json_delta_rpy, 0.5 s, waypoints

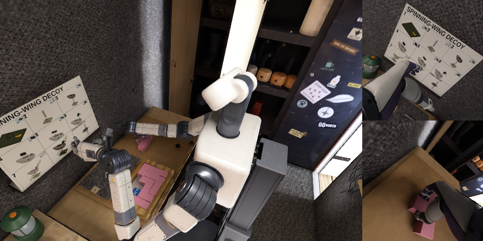R 617 -278 817, 1 0 -100, 0 -100 0, 35, tips 15 20 124, 24 71 125, 6 71 125, -10 40 62, -21 40 56. L 559 135 1221, 60 -72 -36, -77 -64 -3, 96, tips 15 12 123, 21 -106 124, 4 -106 125, -13 -107 122, -28 -104 102. Base. Camera 16 535 1841, 27 -71 -65, -91 -41 7

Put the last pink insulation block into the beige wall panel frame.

{"right": {"position": {"x": -6.5, "y": 9.1, "z": 52.6}, "rotation": {"roll": 0.1, "pitch": 0.2, "yaw": 15.0}, "grip": 0.21, "thumb": {"thumb_x": 1.0, "thumb_y": 16.0, "thumb_z": -3.1}, "index": {"index_x": -1.0, "index_y": -9.4, "index_z": -1.7}, "middle": {"middle_x": -0.3, "middle_y": -7.6, "middle_z": -2.2}, "ring": {"ring_x": 0.1, "ring_y": 0.9, "ring_z": -4.2}, "little": {"little_x": -0.2, "little_y": 0.6, "little_z": -3.6}}, "left": {"position": {"x": -0.1, "y": 0.0, "z": 0.1}}}
